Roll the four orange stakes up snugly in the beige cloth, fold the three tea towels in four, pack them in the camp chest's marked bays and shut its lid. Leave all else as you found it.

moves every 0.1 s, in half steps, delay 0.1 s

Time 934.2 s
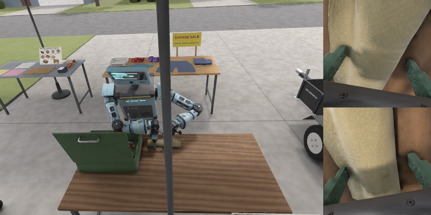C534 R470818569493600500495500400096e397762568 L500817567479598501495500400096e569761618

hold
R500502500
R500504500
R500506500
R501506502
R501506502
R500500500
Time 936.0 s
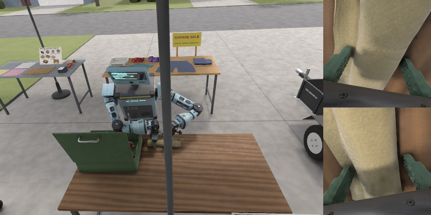C534 R470819570493600500495500400075e397763569 L500817568479598501495500400082e569761618

R500500500500500500493
L500500500500500500493
R500500500500500500493
L500500500500500500493
R500500500500500500493
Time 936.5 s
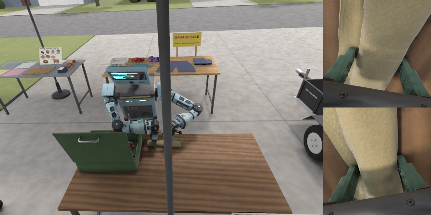C534 R470818570493600500495500400061e397763569 L500817568479598501496500400062e569761618

L500500500500500500493
R500500500500500500493
L500500500500500500493
R500500500500500500493
L500500497500500500493
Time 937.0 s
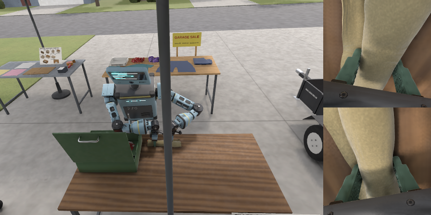C534 R470818569493600500495500400046e397763569 L500817568479598502495501400048e569761618

L500500497
hold
R501502502500498500493
L500500497500498500493
hold
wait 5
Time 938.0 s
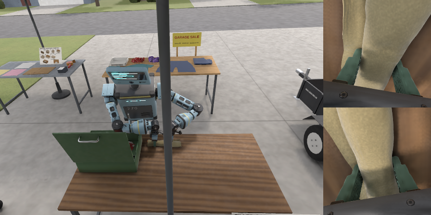C534 R470818569493600500494500400046e398763569 L500817568479598502495501400047e569761618

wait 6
R501494502500498500490 L500492497497498500490
R500484500 L500484500
R499476493 L501474492496498501490
R497472479 L499470477496496501490
R499476498 L499476493502498499490
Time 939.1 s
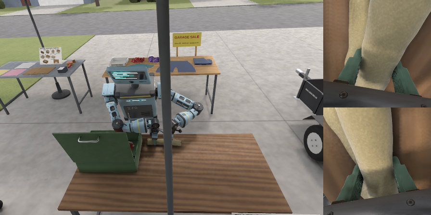C534 R470814570493600500495500400044e398761568 L500813569479598503494502400045e570760618

R499478493 L501474489
R500488500500498500490 L501486492
hold
hold
hold
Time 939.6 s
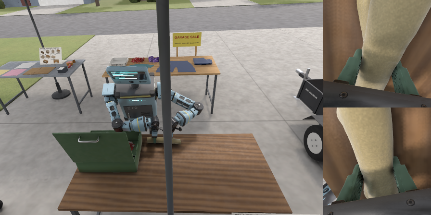C534 R470811571493600500494500400044e398760568 L500809570479598502494501400045e570759617

hold
L500498479
R497502479496498501500
L500498484496496501500
L502496477
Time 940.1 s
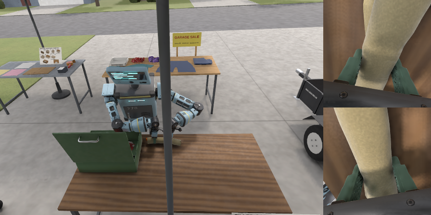C534 R471811572493600503495503400044e398760568 L500810571479598505493503400045e570759617

hold
hold
hold
hold
R503496521
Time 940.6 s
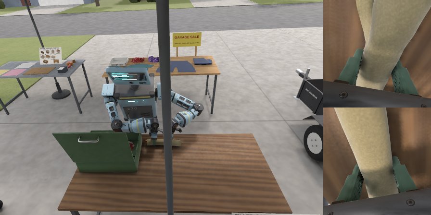C534 R470811566493600499494498400044e397759567 L500810565479598500495499400045e570759616

hold
hold
hold
hold
hold
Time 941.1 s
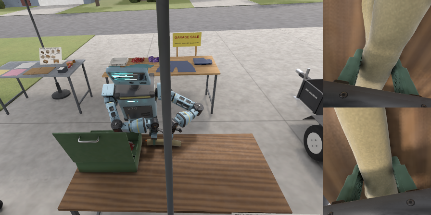C534 R470811567493600499494499400044e397759567 L500810566479598500495499400045e570759617

hold
hold
hold
hold
hold
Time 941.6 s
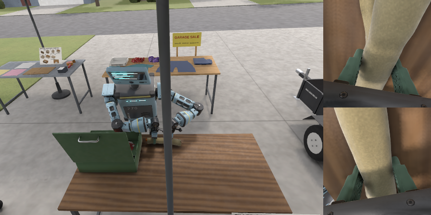C534 R470811569493600500494499400044e397759567 L500809567479598501494500400045e570759617

hold
hold
hold
hold
hold
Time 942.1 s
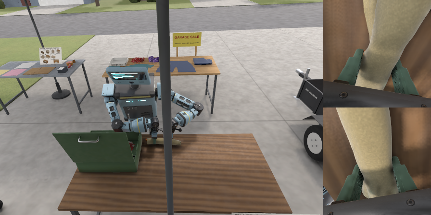C534 R470811571493600502495501400044e398760568 L500810570479598504494503400045e570759618

hold
hold
hold
hold
hold
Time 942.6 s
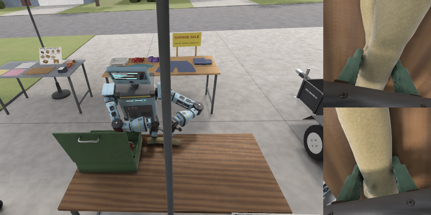C534 R470811571493600501495501400044e398760568 L500810570479598503494502400045e570759618

hold
hold
hold
hold
hold
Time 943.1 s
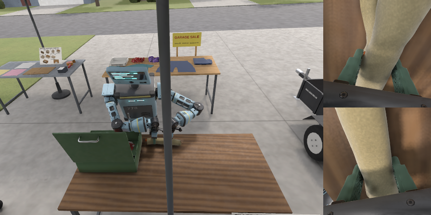C534 R470811571493600503495502400045e398760568 L500810570479598505493504400045e570759617

hold
hold
hold
hold
hold
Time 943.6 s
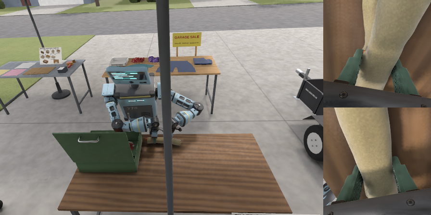C534 R470811573493600503495502400045e398760568 L500810571479598504494503400045e570759618

hold
hold
hold
hold
hold
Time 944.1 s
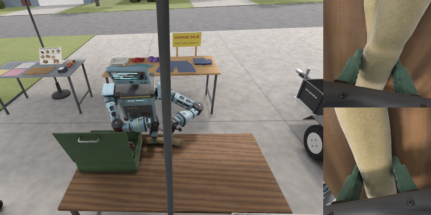C534 R470811571493600502495501400044e398760568 L500810570479598504494503400045e570759617

hold
hold
hold
hold
hold
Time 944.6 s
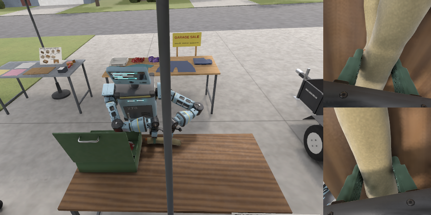C534 R470811572493600502495502400045e398760568 L500810571479598505493504400045e570759617

hold
hold
hold
hold
hold
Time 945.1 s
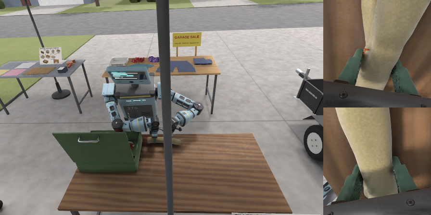C534 R470811572493600503495502400045e398760568 L500810571479598505493503400044e570759618

hold
R498502483500500500490 L500500484497498500490
R500500500500500500490 L498500501500500500490
R501498507500500500490 L500498506498500501490
R500498503500500500490 L501500502498498501490
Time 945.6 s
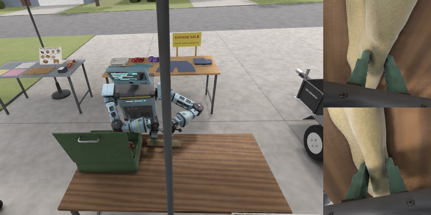C534 R470811569493600500495500400024e397759567 L500809567479598501495500400025e570759617

R500500500500500500490 L502500499500498500490
R500500500502498499491 L500500497500500500491
R501500504502498499491 L502502499500500500491
R501500504500498500491 L502502499500498500491
hold
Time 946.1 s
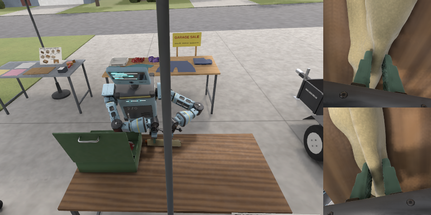C534 R470811569493600500494500400018e397760567 L500809568478598501495500400017e570758618

hold
hold
R501500504502498499506 L500500497499498498506
hold
hold
